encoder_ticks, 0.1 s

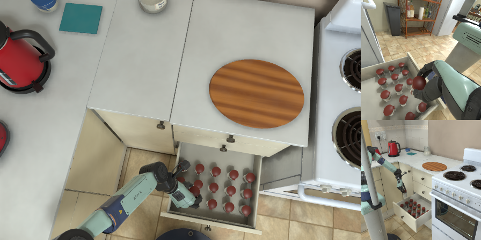R joints 35 69 -45 100 13 55 159, 36 -418 665, -32 -26 -91, -64 76 0, 36, tips 15 21 124, 24 72 125, 6 73 125, -10 43 56, -22 42 51. Camera 79 -357 1819, 5 -28 -96, -98 -18 0
2451,2829,1539,3184,2196,2675,3856,36,15,21,124,24,72,125,6,73,125,-10,43,56,-22,42,51

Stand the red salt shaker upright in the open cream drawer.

2467,2918,1551,3160,2291,2659,3854,21,16,38,120,23,64,123,6,64,122,-10,43,55,-21,41,52
